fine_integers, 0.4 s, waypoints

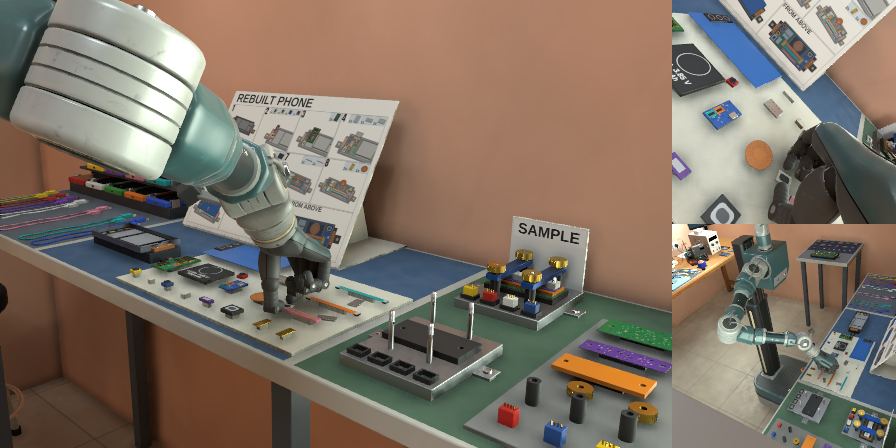R 511 -277 3, -1 0 -100, 96 27 -1, 7, tips 17 31 107, 18 63 108, 6 44 74, -10 40 66, -21 39 60. Base. Camera -48 -876 332, 72 65 -25, 68 -74 1
51087,-27677,259,-18893,-25029,34,689,1741,3141,10657,1793,6272,10759,631,4387,7442,-1015,4017,6632,-2138,3900,5992,0,0,0

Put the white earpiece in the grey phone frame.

51089,-27676,281,-18896,-25030,39,0,1741,3641,10657,1793,5772,10759,578,4369,7441,-1008,4020,6664,-2102,3899,6012,3,-2,1
